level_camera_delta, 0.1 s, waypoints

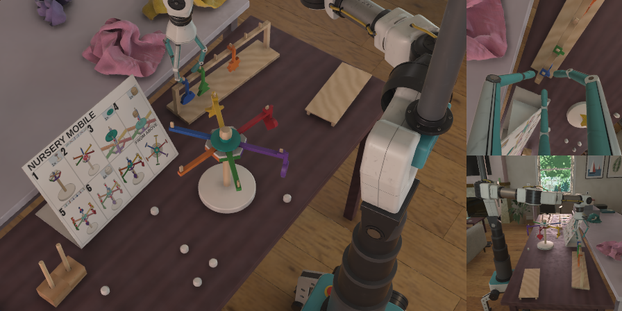R -157 1402 1391, -4 100 3, 72 5 -69, 47, tips 0 -30 200, 26 15 199, -26 15 200. Base. Camera 1574, -1 79 61, 100 1 0

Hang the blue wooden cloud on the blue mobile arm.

R503527500500500500501t500500500i500500500m500500500 B500500500
